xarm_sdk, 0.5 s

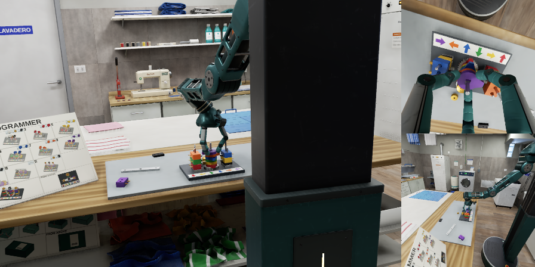R 549 67 98, 0 0 -100, 15 99 0, 38, tips 0 -27 151, 23 13 151, -25 14 152. Base. Camera -719 301 473, 96 -15 -23, -17 -98 -5
arm.set_servo_cartesian([549.1, 67.4, 98.0, 179.9, 0.3, 171.4])
arm.set_gripper_position(217)
arm.move_thumb(0.0, -26.5, 151.4)
arm.move_index(22.6, 13.0, 151.4)
arm.move_middle(-25.0, 14.4, 151.8)
base.move(0.0, 0.0, 0.0)

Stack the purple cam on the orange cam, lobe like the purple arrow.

arm.set_servo_cartesian([548.9, 67.5, 110.0, 179.9, 0.4, 171.4])
arm.set_gripper_position(279)
arm.move_thumb(0.0, -32.6, 151.6)
arm.move_index(28.1, 16.4, 151.7)
arm.move_middle(-30.3, 17.5, 152.3)
base.move(-0.1, 0.0, 0.0)
